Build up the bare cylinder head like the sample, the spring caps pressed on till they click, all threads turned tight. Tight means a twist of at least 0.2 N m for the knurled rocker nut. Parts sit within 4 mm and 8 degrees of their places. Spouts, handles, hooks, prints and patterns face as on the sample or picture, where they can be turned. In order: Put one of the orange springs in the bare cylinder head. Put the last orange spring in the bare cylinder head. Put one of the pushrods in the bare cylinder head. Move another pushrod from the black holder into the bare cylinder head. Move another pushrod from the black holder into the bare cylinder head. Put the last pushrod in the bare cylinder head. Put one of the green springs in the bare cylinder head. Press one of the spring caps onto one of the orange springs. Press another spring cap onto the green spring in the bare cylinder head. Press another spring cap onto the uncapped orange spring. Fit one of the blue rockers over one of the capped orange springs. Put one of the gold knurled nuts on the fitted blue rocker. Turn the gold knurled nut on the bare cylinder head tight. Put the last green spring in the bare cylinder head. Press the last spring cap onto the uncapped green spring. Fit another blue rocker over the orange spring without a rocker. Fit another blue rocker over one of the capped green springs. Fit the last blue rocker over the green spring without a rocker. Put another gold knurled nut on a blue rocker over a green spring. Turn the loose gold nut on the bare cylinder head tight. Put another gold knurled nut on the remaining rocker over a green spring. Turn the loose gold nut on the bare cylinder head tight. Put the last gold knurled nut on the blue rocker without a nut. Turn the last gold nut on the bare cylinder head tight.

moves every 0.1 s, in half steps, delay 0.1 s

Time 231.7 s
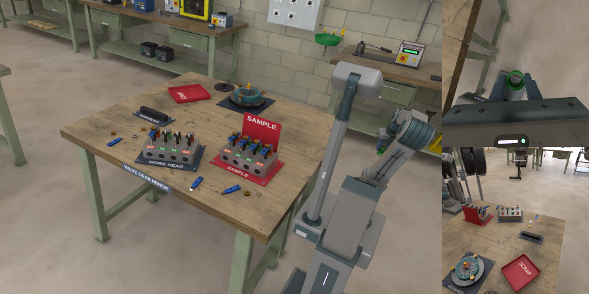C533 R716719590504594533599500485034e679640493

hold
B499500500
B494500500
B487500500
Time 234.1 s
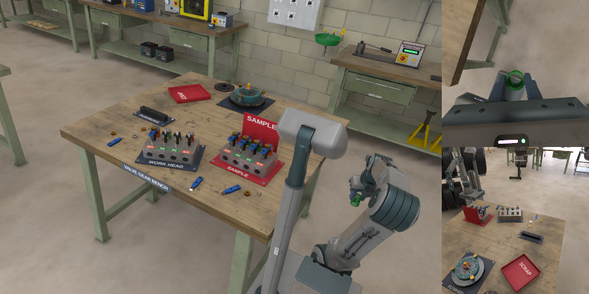C533 R649719493504594533599500489034e615640396

B453500502
B459500502
B465500502
B472500502
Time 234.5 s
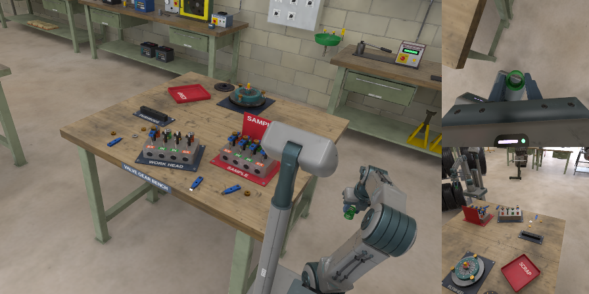C533 R637719476504594533599500490034e604640378

B480500501
B487500500
hold
B499500502
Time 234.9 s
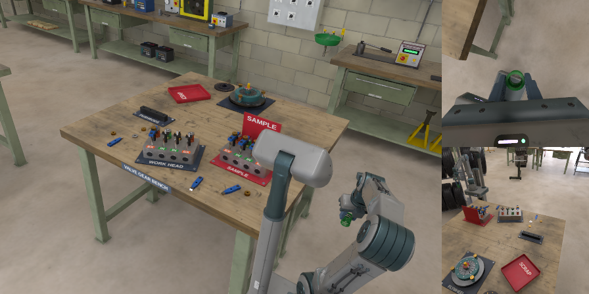C533 R632719468504594533599500490034e599640370

B500500508
B500500516
B500500524
B500500530
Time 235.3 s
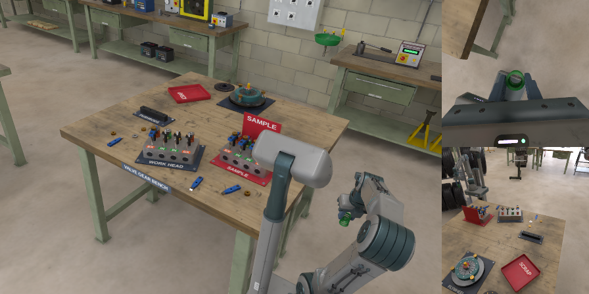C533 R630719469503594533600500492034e599640370

B500500536
B500500542
R498500500 B500500548
B500500553
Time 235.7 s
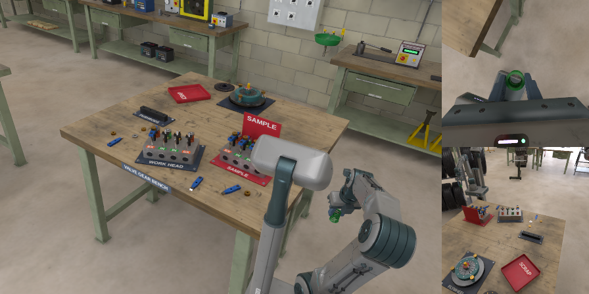C533 R621719474499594533600500503034e601640372

B500500558
B500500563
B500500568
B500500572
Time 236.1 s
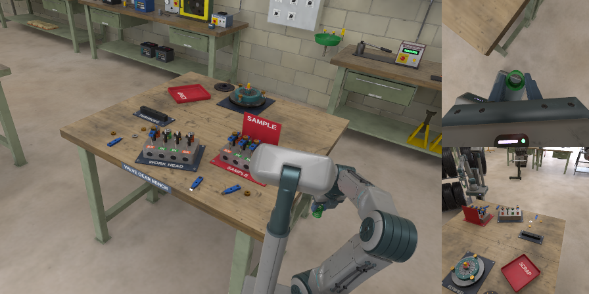C533 R605719479494594533598500520034e603640375

B500500575
B500500578
B500500581
B500500584
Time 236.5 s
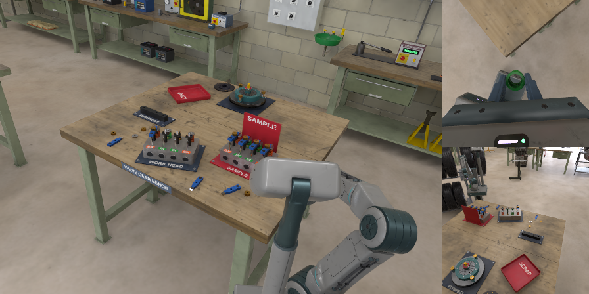C533 R584719482486594531591500541034e604640380

B500500585
B500500585
B500500585
B500500585
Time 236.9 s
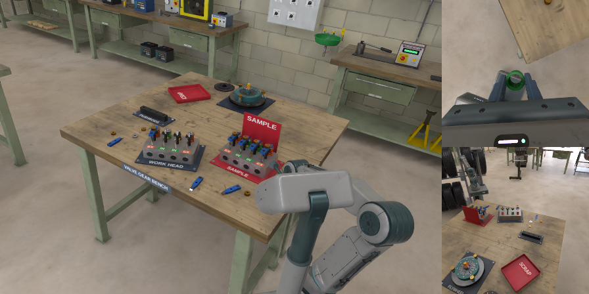C533 R559719479479594526578500563034e605640386

B500500584
B500500582
B500500580
B500500577
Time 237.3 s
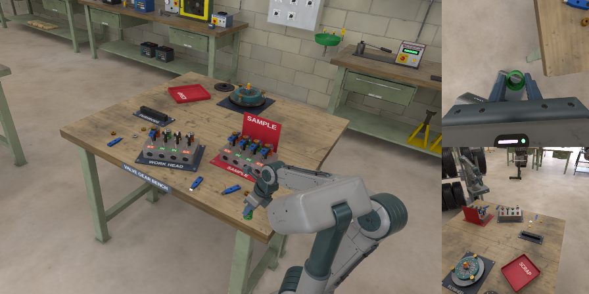C533 R534719468473594519557500582034e604640393

B500500574
B500500570
B500500565
B500500560
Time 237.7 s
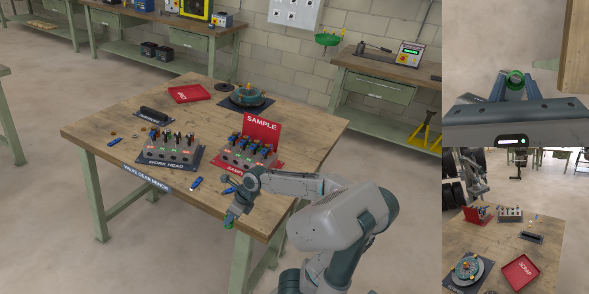C533 R519719457469594514540500592034e603640396

B500500556
B500500551
B500500544
B500500537
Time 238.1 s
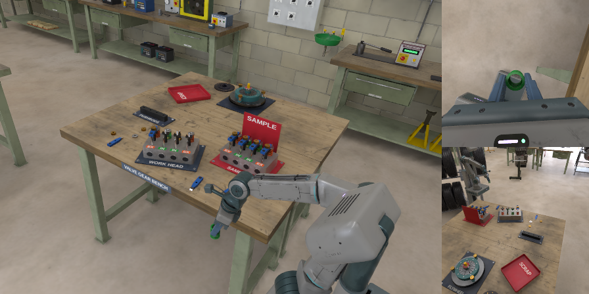C533 R506719444467594508522500598034e600640400

B500500531
B500500526
B500500519
B500500512
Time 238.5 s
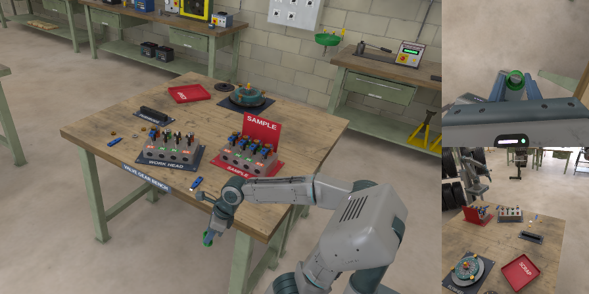C533 R502719438467594505514500599034e599640401

R502498502
B502500500
B506500499
B512500499
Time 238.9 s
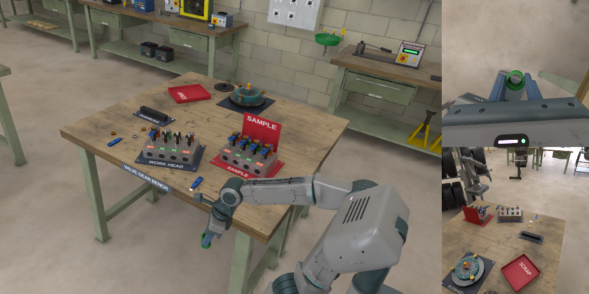C533 R501719436467594504511500599034e599640401

B517500499
B522500500
B527500500
B532500500
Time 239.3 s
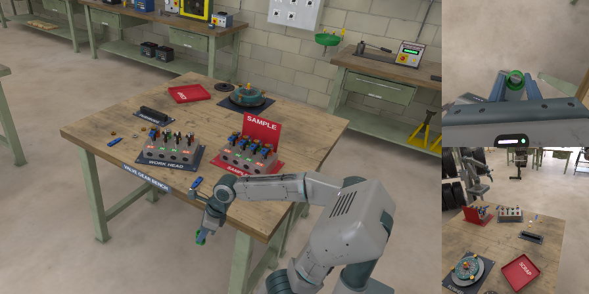C533 R495719440467594504511500599034e593640405

B536500500
B540500500
B544500500
B549500500
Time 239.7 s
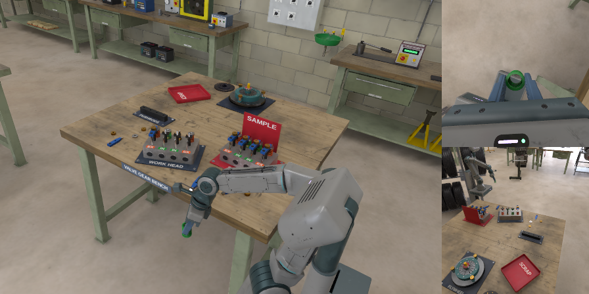C533 R482719448467594504511500599034e580640413

B553500500
B556500500
B559500500
B562500500
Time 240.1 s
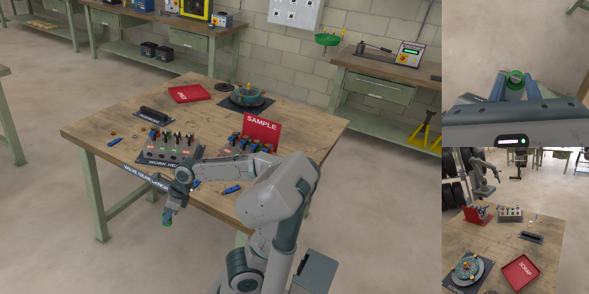C533 R463719460467594504511500599034e561640426

B565500500
B567500499
B569500499
B571500500
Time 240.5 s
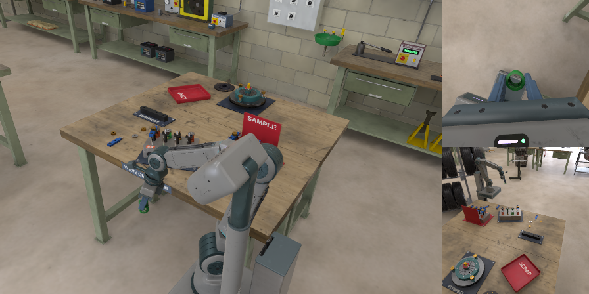C533 R439719476467594504511500599034e537640441

B572500500
B573500500
R500500500 B574500500
B574500500
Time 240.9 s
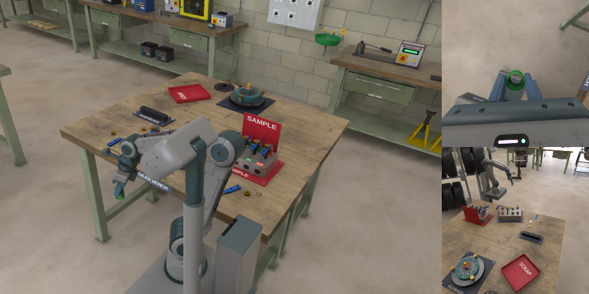C533 R412719493467594504512500599034e510640458

B574500500
B574500500
R500500500 B573500500
B571500500
